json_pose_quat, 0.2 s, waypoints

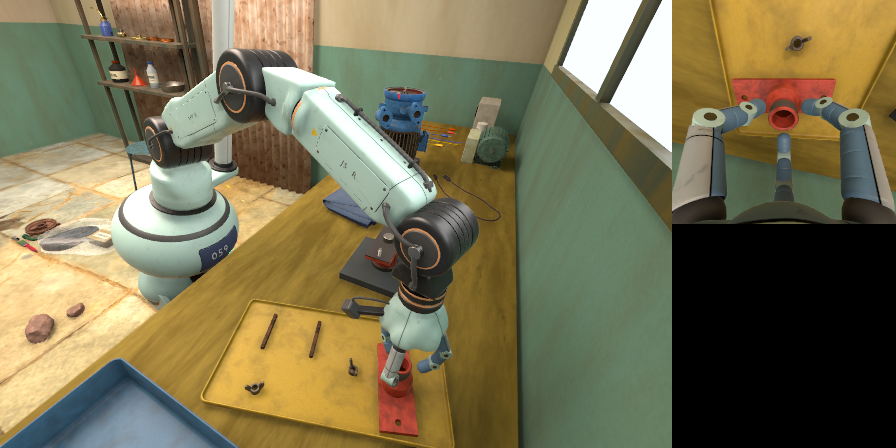R 600 -195 71, 1 0 -100, 18 98 0, 48, tips 0 -32 146, 27 16 146, -28 16 146. Base. Camera 609 -510 526, -33 76 -55, 91 42 4
{"arm": {"position": [0.600, -0.195, 0.071], "rotation": [0.003, 0.089, 0.996, -0.001], "gripper": 0.048, "thumb": [0.000, -0.032, 0.146], "index": [0.027, 0.016, 0.146], "middle": [-0.028, 0.016, 0.146]}, "base": [0.000, 0.000, 0.000]}

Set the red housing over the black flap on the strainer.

{"arm": {"position": [0.600, -0.196, 0.061], "rotation": [0.004, 0.084, 0.996, -0.002], "gripper": 0.041, "thumb": [0.000, -0.028, 0.146], "index": [0.023, 0.014, 0.146], "middle": [-0.025, 0.014, 0.146]}}
